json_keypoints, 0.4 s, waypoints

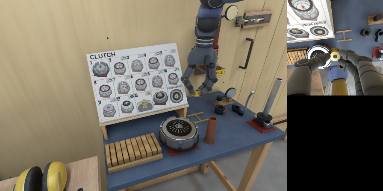R 895 -201 213, 1 2 -100, -32 -95 -2, 22, tips 0 -25 176, 15 20 178, -15 19 178. Base. Camera 438 233 535, 80 -33 -50, -41 -91 -6
{"arm": {"points": [893.7, -203.5, 332.7, 901.9, -181.0, 213.3, 888.5, -220.7, 212.2], "thumb": [0.0, -25.3, 176.2], "index": [15.2, 19.5, 177.9], "middle": [-15.2, 18.7, 177.5]}, "base": [0.0, 0.0, 0.000]}

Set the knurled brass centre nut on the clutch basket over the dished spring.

{"arm": {"points": [872.8, -140.8, 300.4, 865.2, -125.0, 180.8, 876.1, -150.2, 180.0], "thumb": [0.0, -17.1, 173.4], "index": [15.2, 11.2, 175.0], "middle": [-15.2, 13.0, 175.7]}, "base": [-0.1, -0.1, 0.000]}
